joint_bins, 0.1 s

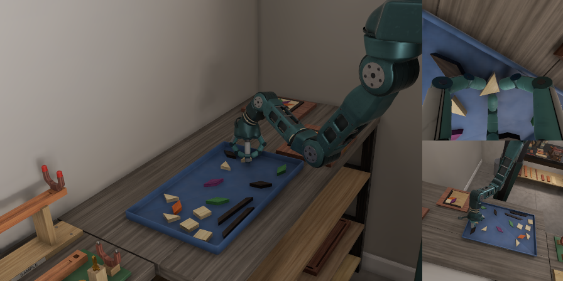R joints 21 28 86 14 -77 160, 565 -163 11, 0 0 -100, -100 0 0, 28, tips 0 -22 136, 19 11 136, -19 11 136. Torso joints 664. Base. Camera -191 1090 791, 53 -73 -43, -82 -57 -5

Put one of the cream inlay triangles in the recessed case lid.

128 128 128 128 128 128 31 128 128 128 128 128 128 128 128 128 128 128 128 128
